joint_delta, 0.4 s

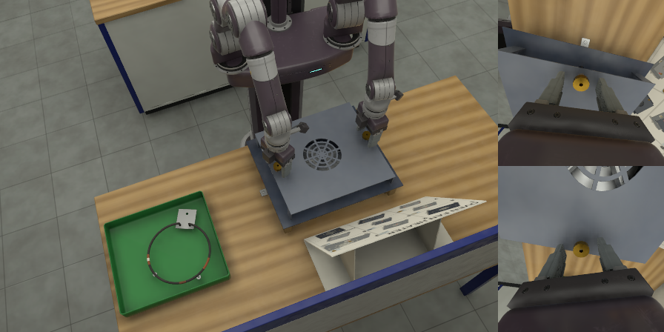R joints -8 20 30 95 0 35 69, 440 -133 145, -1 0 -100, 87 49 -1, 60. L joints -4 14 33 103 0 30 -76, 403 163 145, 0 0 -100, 99 16 0, 60. Torso joints 744. Base. Camera 1088 -286 1277, -51 5 -86, 22 97 -7

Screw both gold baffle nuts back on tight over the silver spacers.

R501487492504500518499500 L500485491505500519499500 B500500500
